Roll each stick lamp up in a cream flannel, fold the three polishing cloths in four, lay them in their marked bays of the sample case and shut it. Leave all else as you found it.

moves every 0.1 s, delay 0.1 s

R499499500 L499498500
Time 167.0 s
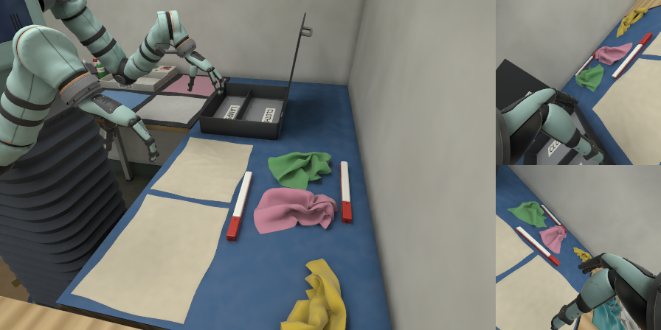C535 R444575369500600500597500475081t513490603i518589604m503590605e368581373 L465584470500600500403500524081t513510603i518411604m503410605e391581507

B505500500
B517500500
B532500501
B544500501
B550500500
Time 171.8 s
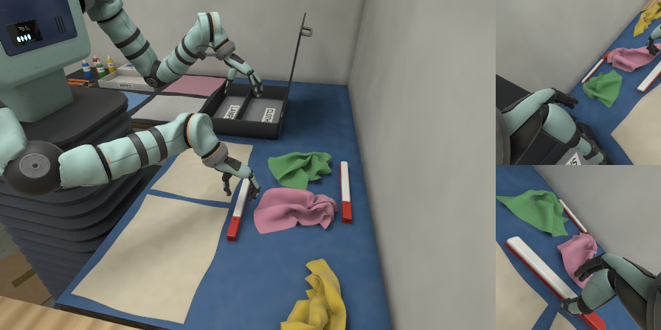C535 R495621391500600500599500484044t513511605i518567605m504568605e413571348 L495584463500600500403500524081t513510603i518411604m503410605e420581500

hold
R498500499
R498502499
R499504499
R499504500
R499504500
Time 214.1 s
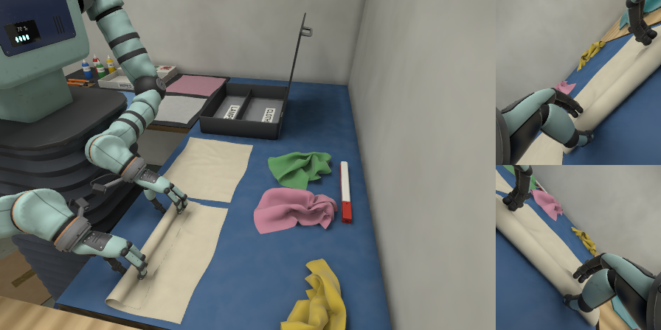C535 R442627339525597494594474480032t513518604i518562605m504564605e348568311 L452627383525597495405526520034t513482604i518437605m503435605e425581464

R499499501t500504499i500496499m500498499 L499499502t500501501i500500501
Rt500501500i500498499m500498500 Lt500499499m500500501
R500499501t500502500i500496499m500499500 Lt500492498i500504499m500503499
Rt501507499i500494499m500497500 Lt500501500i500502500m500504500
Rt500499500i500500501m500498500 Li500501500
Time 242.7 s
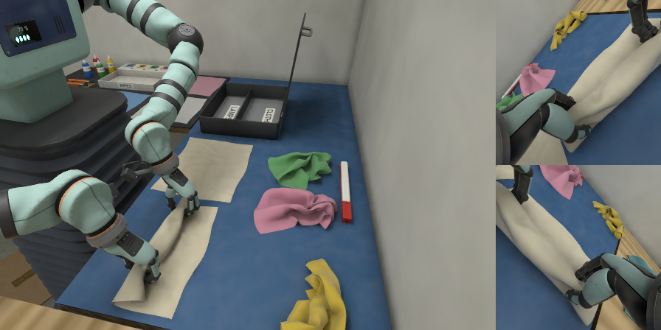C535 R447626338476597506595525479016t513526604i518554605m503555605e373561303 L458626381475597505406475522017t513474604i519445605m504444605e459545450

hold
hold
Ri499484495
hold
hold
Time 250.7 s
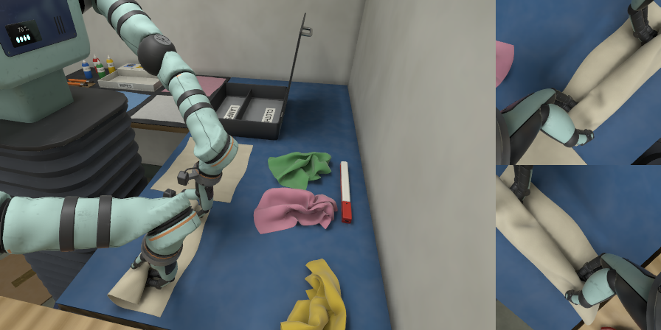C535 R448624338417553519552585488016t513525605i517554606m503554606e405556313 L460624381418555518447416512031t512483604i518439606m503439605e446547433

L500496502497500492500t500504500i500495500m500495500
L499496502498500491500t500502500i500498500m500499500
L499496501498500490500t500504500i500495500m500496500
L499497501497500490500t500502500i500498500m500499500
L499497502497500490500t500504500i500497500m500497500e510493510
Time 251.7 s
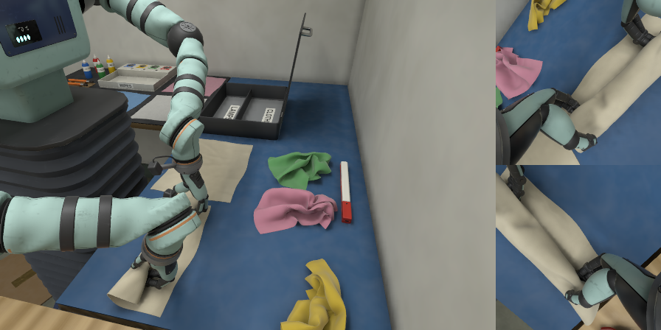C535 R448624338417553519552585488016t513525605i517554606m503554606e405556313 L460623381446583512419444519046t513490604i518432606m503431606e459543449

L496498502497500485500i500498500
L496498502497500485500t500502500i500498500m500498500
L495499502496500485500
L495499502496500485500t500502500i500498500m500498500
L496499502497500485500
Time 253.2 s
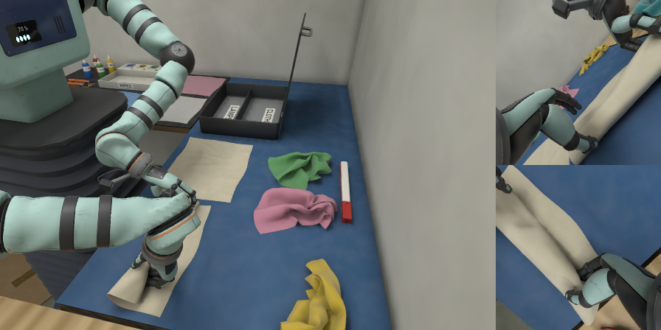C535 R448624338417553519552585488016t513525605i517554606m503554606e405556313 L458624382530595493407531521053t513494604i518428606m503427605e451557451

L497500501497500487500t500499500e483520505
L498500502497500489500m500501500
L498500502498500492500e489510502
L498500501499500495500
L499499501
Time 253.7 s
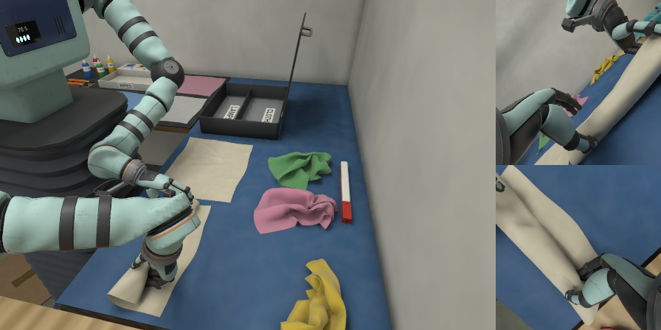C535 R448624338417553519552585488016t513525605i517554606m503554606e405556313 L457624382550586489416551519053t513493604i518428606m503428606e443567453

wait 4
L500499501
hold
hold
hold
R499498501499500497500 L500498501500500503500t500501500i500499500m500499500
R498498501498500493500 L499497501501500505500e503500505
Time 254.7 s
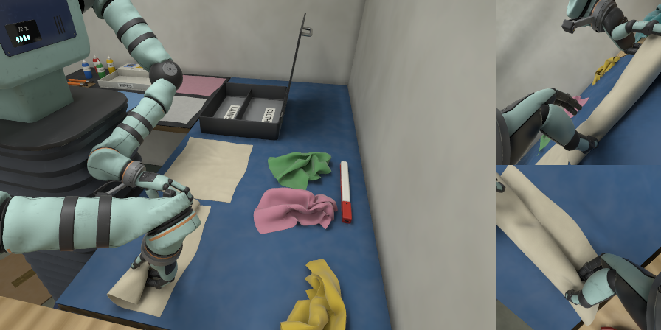C535 R448624338417553519552585488016t513525605i517554606m503554606e405556313 L457624382552585488417553519052t513493604i518428606m503428606e442567453

R497498501497500491500 L499497501501500506500
R497498502497500490500 L500497501501500508500t500502500i500498500m500498500e503500506
R497498501497500488500 L500496501502500509500e501502508
R497499501497500487500 L499496501502500509500t500502500i500498500m500498500e500503508
R496499502497500487500 L500496500502500509500e503500505
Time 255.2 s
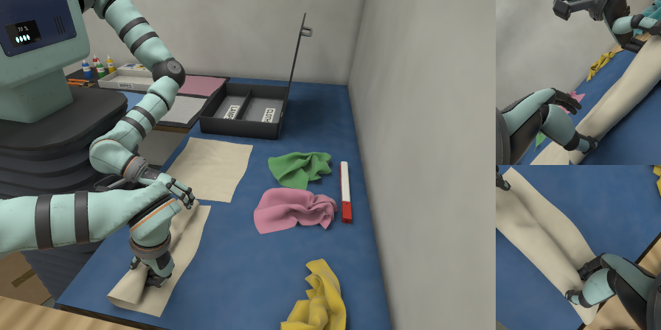C535 R448625338428568516566574484016t513526605i517554606m503554606e397556308 L457623382540591491411541520056t513495604i518426606m503426605e443567457

R496498502497500487500 L500496501502500509500t500502500i500498500m500498500
R497498501497500488500 L500496501502500508500
R497499501497500488500 L500496501501500507500
R496500502497500488500 L501496501501500507500
R496500502497500487500 L501496500501500506500
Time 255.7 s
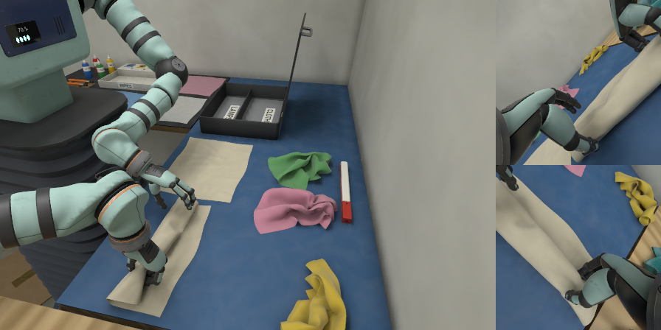C535 R447626338447584512582554481016t513526605i517554606m503555606e387558304 L456622382524597494406525522060t513497605i518424606m503424605e445567459

R496500502497500487500 L501497500502500506500
R495501502497500487500 L502497501502500506500
R495502502497500486500 L502496501501500506500
R496503502497500486500 L502496500501500506500
R496504502497500487500 L502497500501500506500e506493499
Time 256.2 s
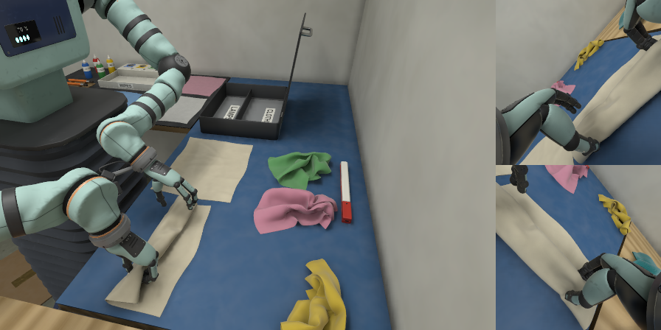C535 R446626338470595507593531478016t512525605i517553605m503554605e376559302 L457621381512599497403513522060t513497605i518424606m503424605e447565459

R495504501497500487500 L503497500501500505500
R495504501497500488500 L503497500501500505500
R495504502497500490500 L502497500501500504500
R496504501497500491500 L501498500501500503500
R497503501498500493500 L501498500501500503500
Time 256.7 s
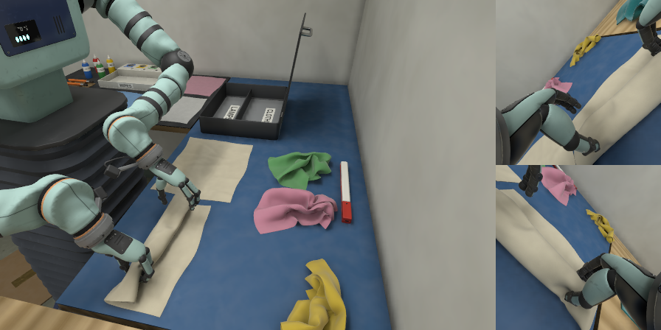C535 R445627339493600501597507478017t512524605i517553605m503554606e365562303 L458620381503600499403503522060t513497605i518424606m503424605e450562459

R498502501499501496500 L501498501500500502500
hold
R500501500500500500500
hold
hold
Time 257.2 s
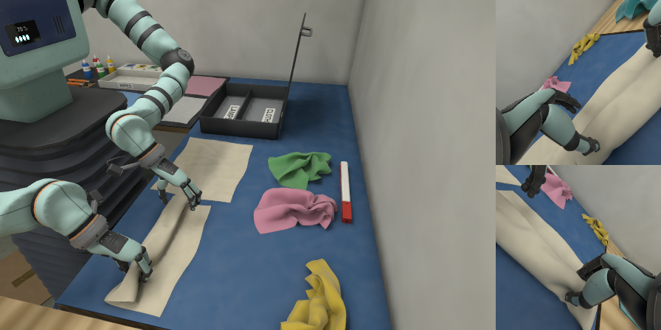C535 R445627339500600500597500478017t512524605i517553605m503555606e362564305 L459620381500600499403500522060t513497605i518424606m503424605e450562459

R499501501
R499498501500500500500
hold
hold
hold
hold
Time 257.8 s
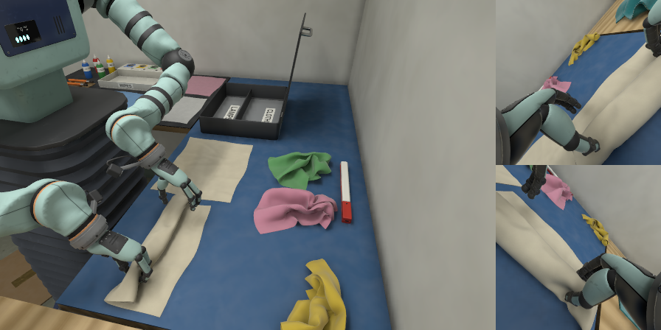C535 R445627339500600500598500478017t512524605i517553605m503555606e362563304 L459620381500600500403500522060t513497605i518424606m503424605e450562459

Rt502515496i500492498m500495498
Rt502509498i500496499m500497499
Rt501500500i501503500m500502500
R500499501t501498500i501504500m500503500
Rt501497500i501504500
Ri500503500
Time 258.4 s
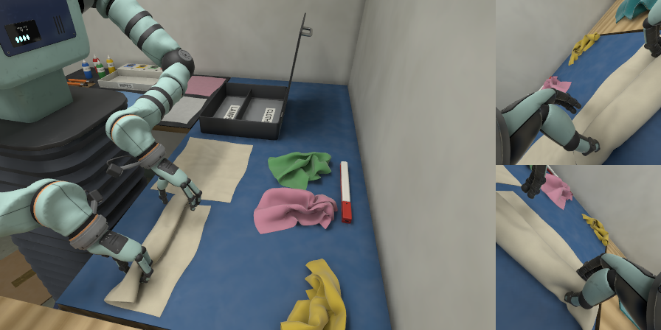C535 R445627339500600500597500478021t512522605i518556605m503557606e362563304 L459620381500600500403500522060t513497605i518424606m503424605e450562459

Ri500501500
Rt500501500i500499500m500499500
Rt500497500i500503500m500503500
hold
hold
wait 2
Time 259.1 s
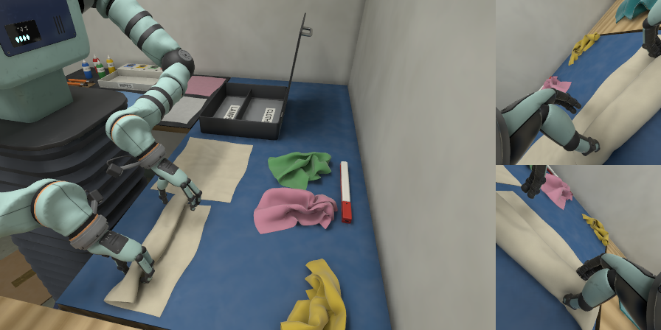C535 R445627339500600500597500478030t512518605i518561605m503561606e362563304 L459620381500600500403500522060t513497605i518424606m503424605e450562459

Rt500501500i500499500m500499500
Rt500496500i500503500m500504500
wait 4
Rt500501500m500499500
Rt500497500i500504500m500503500
hold
hold
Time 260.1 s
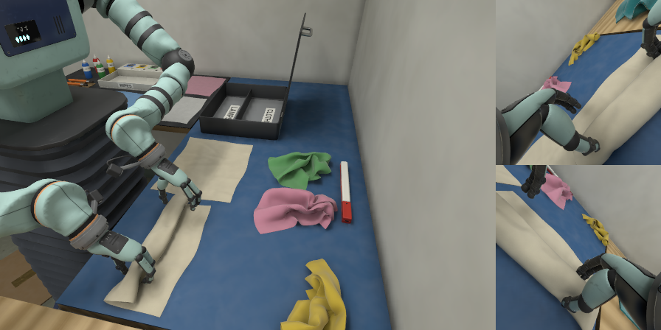C535 R445627339500600500597500478037t512514605i518564606m503564606e362563304 L459620381500600500403500522060t513497605i518424606m503424605e450562459

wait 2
Ri500499500
Rt501498500i500502500m500502500
R500497500t501500500i499500500m500500499
R501494500t500497500i500503500m500503500
R502491500t500499500i500501500m500500499
R502488500t500496500i500504500m500504500
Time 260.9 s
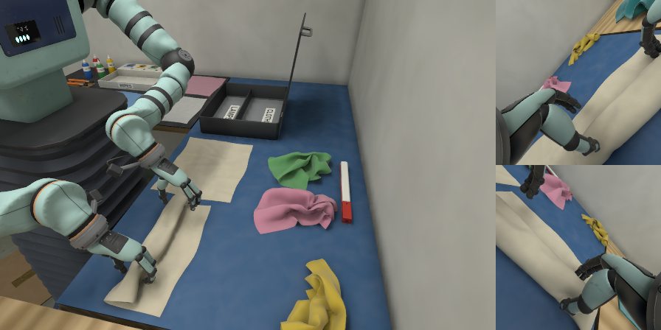C535 R445627338500600500597500478045t513511605i518568606m503568605e362563304 L459620381500600500403500522060t513497605i518424606m503424605e450562459

R502487500t500499500i500501500m500501500
R503488500t500496500i500504500m500504500
R502490500
R501493501
hold
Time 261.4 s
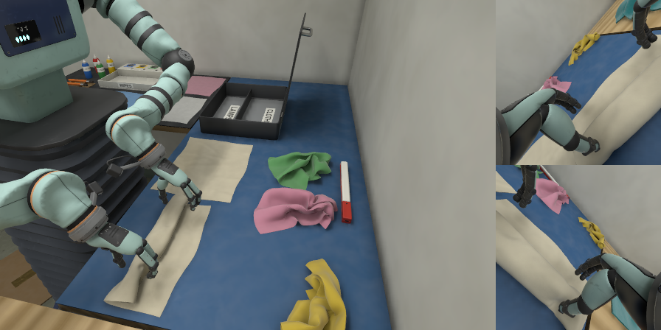C535 R447621338500600500597500478053t512507605i518573606m503572605e363561303 L459620381500600500403500522060t513497605i518424606m503424605e450562459

hold
Rt500498500i500501500m500501500
R498499501 L496500502
R496500502i500501500m500502500 L493501502
R495500502i500501500 L491501503
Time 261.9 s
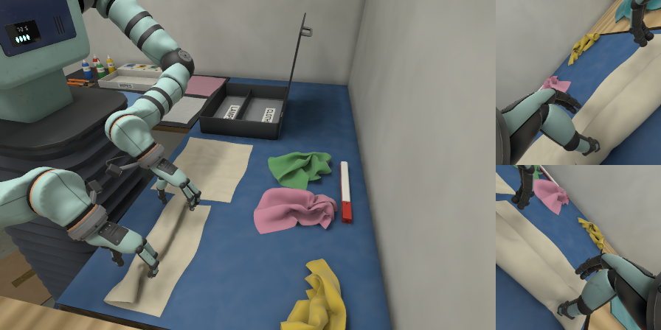C535 R447621338500600500597500478057t512505605i518574606m503574605e363561302 L458620381500600500403500522060t513497605i518424606m503424605e450562459

R495501503t500499500i500501500 L490502503
R496502502i500501500 L492503503
R497502502 L494503503t500499500i500499500
R498503501 L497504502t500499500i500501500
R498505501 L499505501m500501500
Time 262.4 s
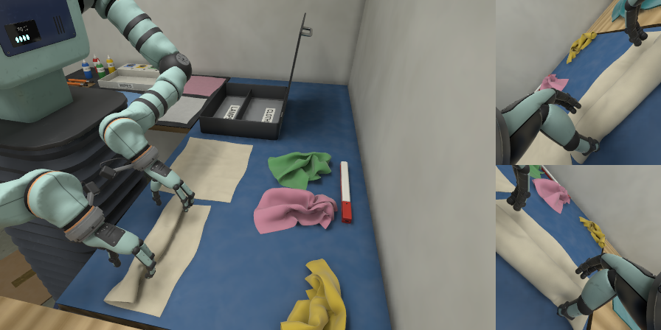C535 R445622339500600500597500478059t512504605i518575606m503575605e361562303 L454622382500600499402500522060t513497604i518424606m503424605e448564460

R499506501t500502500i500498500m500498500 L499506501
R500506501t500500499i500499500m501500500 L499507501
R499504501t500502500m500499500 L499505501
R499503501t500499500m500501500 L499503501
hold
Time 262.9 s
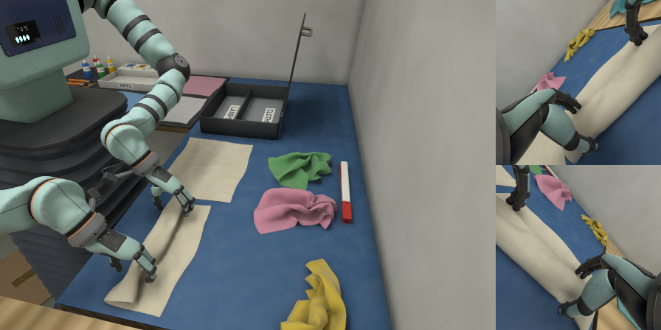C535 R444626339500600500597500478057t512505605i518574606m503574605e361563304 L454626382500600500403500522059t513496604i518425606m503425605e447565459

Rt500499500
Rt500502500i500498500m500498500 Lt500498500i500502500m500503500
Rt500503500m500498500 Lt500497500i500501500m500501500
Rt500501500i500499500 Lt500492500i500504500m500502500
Rt500503500i500499500m500499500 Lt500499500i499500500
Rt500508500i500495500m500497500 Lt500495500i500503500m500503500
Rt500499500i500501500m501500500 Lt500501500i500501500
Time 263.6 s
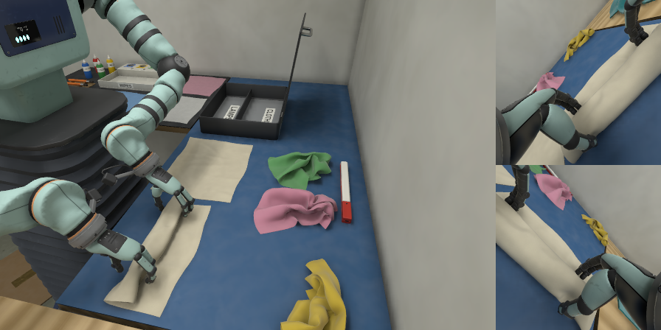C535 R445627339500600500597500478054t513506605i518572606m503573605e361563304 L454627382500600500403500522052t513491605i518427606m503427606e446565459

Rt500504500i500497500m500498500 Lt500497500m500501500
Rt500499500i500500499 Lt500501500i500502500m500501500
Rt500501500i500498500m500497500 Lt500499500m500503500
Rt500501500m500499500 Lt500498500i500501500m500501500
Rt500506499i500496500m500498500 Lt500493500i500503500m500503500
Rt500500499i500499500m500499500 Lt500499500i500501500m500501500
Rt500505500i500496500m500497500 Lt500495499i500504499m500503499
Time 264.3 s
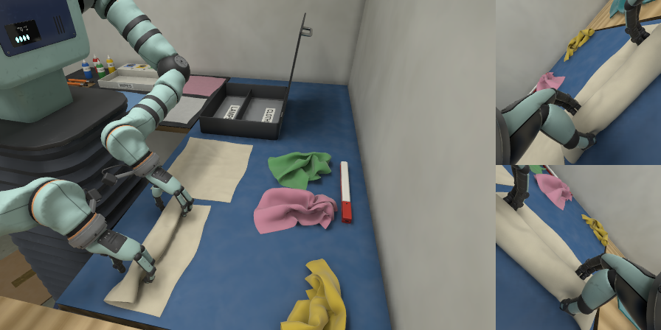C535 R445627339500600500597500478044t513512604i518568605m504570605e361563304 L454627382500600500403500522044t513487605i518431606m503431606e446565459

Rt500501500i500498500m500498500 Lt500501500i500502500
Rt500502500m500499500 Lt500497500i500502500
Rt500507499i500495499m500497499 Lt500492499i500505500m500503500
Rt500501500i500498500m500497500 Lt501487498i500508499m500504500
Rt500501500m500499500 Lt501487498i500508499m500505500
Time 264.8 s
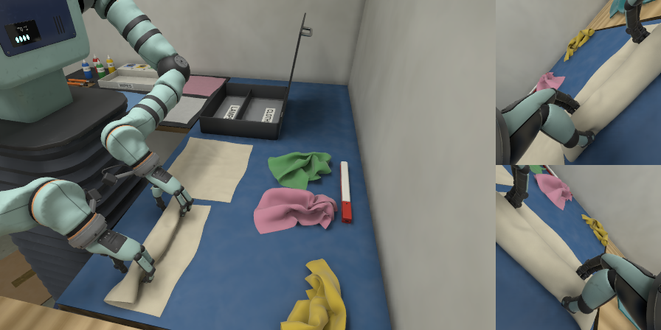C535 R445627339500600500597500478036t513516604i518563605m504567605e361563304 L454627382500600500403500522035t513482604i518436605m503435605e446565459

Rt500504500i500497500m500498500 Lt501489498i500507499m500506499
Rt500501500i500498500m500496500 Li500506499m500505499
Rt500502500m500499500 Lt500497500i500504500m500504500
Rt500507499i500495499m500497500 Lt500499500i500502500
Rt500501500i500499500m500497500 Lt500499500
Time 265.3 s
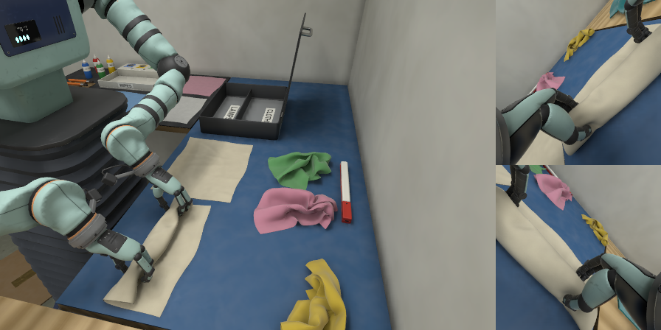C535 R445627339500600500597500478031t513518604i518561605m504563605e361563304 L454627382500600500403500522021t513474603i518442605m503441604e446565459

R499497501t500502500i500498500m500499500 L500498501t500501500i500501500m500501500
R499496501t500498501m500499501 L500497501t499503500i500500501m500500501
R500495501t500499500i500500501m500500501 L499495501t499505501
R500494501t500505499i500497499m500498499 L499493501t499502501
R499493501t500499500i500501500m500499500 L500493502t500502501i500501500m500501500e503496499
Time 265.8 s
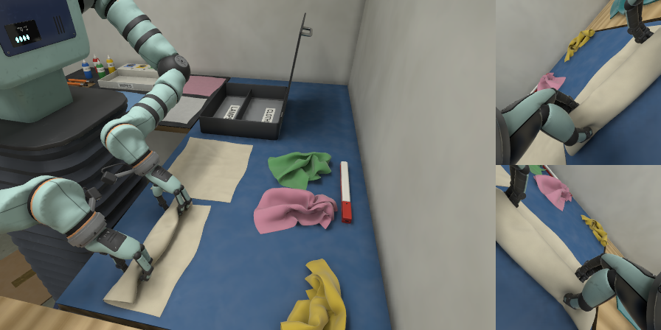C535 R445625339500600500597500478028t513520604i518559605m504561606e361563304 L454625382500600500403500522024t513478604i518442606m503441606e447565459

R499493501t500504499i500498499m500498499 L500493502i500502499e504496499
R500494501t501507499i500496500m500497500 L499494501t500495499i500505499m500503499
R500495501t501512497i500492498m500496499 L499495501t501492499i500507499m500503499
R499496501m500496499 Lt500493498i500505499
Rt499495502i500502501m500501501 Lt500497500
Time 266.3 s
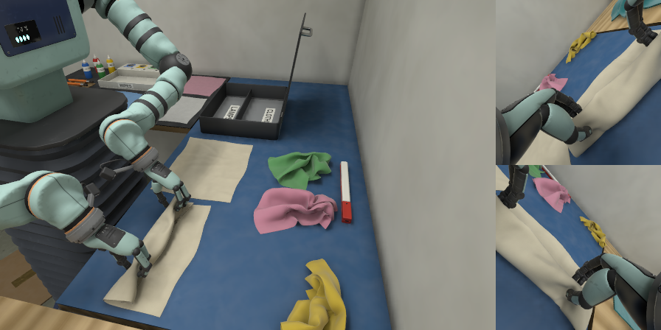C535 R445623339500600500597500478013t513529602i518553604m504557605e361562303 L454623382500600499403500522016t513474604i518447605m503444605e448564460

Rt500496501i500502501m500500501 Lm500501500
Rt500501500i500499500m500498500 Lt500502500i500499500
Rt500504499 Lt500502500
Rt500506499i500495499m500497499 Lt500501500i500500501m500501500
Rt500507498i500495499m500497499 Lt500498500i500502500m500502500
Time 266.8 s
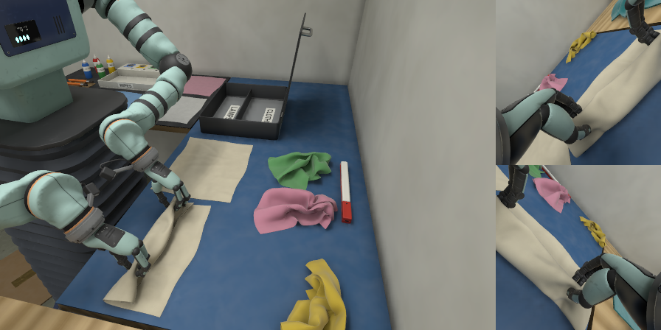C535 R444623339500600500597500478010t513530603i518551604m504555605e361562303 L454623382500600500403500522015t513474604i518448604m503445605e448564460

Rm500497499 Lt501493498i500505499m500503499
Rt501505498i500496499m500497499 Lt501489497i500507498m500504499
Rt501504499 Lt501490497i499506498
hold
Rm500499500 Lt500496499i500503499m500502500
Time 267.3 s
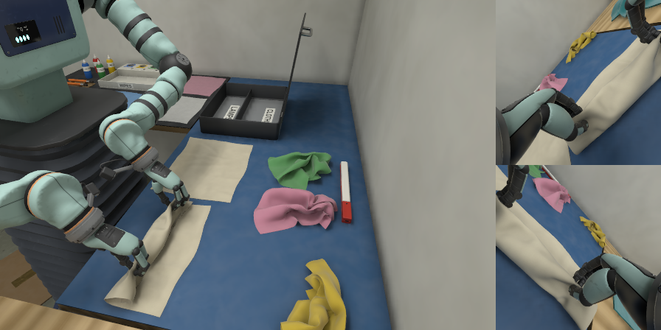C535 R444623339500600500597500478002t514535601i518548603m504551603e361562303 L454623382500600500403500522001t514465602i517453603m503450604e448564460

Rt500504499i499496499m500498500 Lt500496499
Lt500495499i500504499m500502500
Li500505499
Rt501504499i500495499m500499500 Lm500502500
Rt501505499 Lt500494498i500506498
Rm500499500 Lm500502500
Rt501506498i500494498m500498500 Li499506498
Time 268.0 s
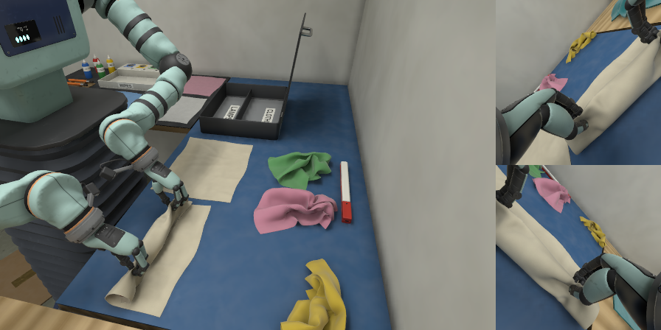C535 R444623339500600500597500478000t513536602i518548604m504549604e361562303 L454623382500600500403500522000t513465602i518454604m503452604e448564460

Lm500502499
Rt501506498 Lt501493498
Ri499493498 Li499507498
Rm500499500
hold
Rt501507498m500498500 Lt501492497m500502500
hold
R499498501i500493497 L499498501
R497497502t501508497i499492497m500498499 L497497501t501491497i500508497
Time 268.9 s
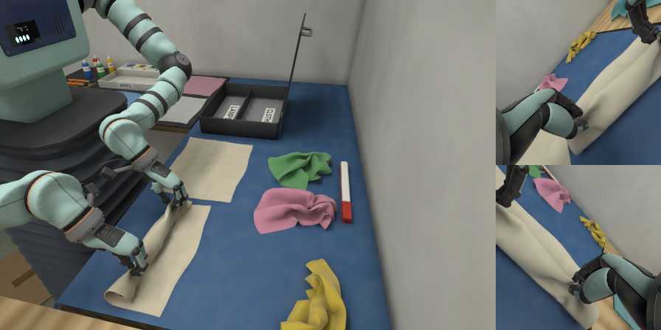C535 R444623339500600500597500478000t513536603i518548605m504547604e361562303 L454623382500600500403500522000t513465603i517454605m503454604e448564460

R495496502 L495497502
R494496502 L494496503
R493496503 L493496503m500502499
R492496504500500501500 L493497503
R492496503 L493497503
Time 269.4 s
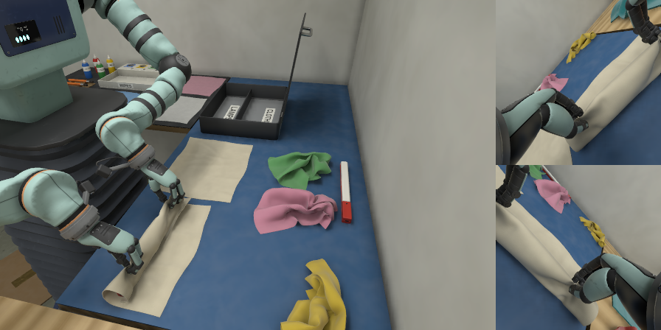C535 R442622339500600500597500478000t513536603i517548605m504547604e359562303 L452622383500600499402500522000t513465603i517454605m503454604e447565460

R493497503e497497498 L493497503
R493498503e497497498 L493498502
R493498503 L492499502
R493499503 L492499503
R492500503 L492500503
